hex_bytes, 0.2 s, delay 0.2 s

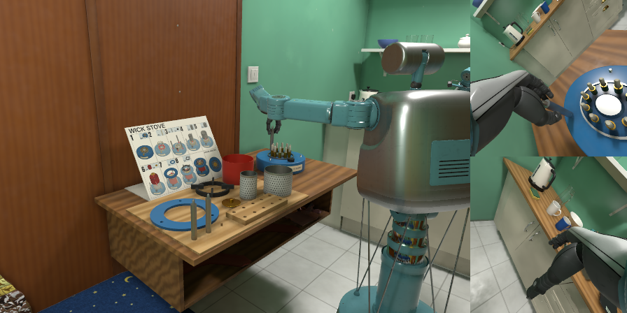R 1118 254 1708, 0 100 0, 28 0 96, 96, tips 15 -12 123, 21 106 124, 4 106 125. L 200 367 1691, -1 100 -2, -74 -2 -67, 34, tips 15 -22 125, 21 -71 125, 4 -71 126. Base. Camera 538, 0 29 96, 100 -2 0

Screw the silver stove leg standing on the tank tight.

8008008008008008000008008008008008008008008008007F67F280578684E346A61800800800800800800800800800800800800
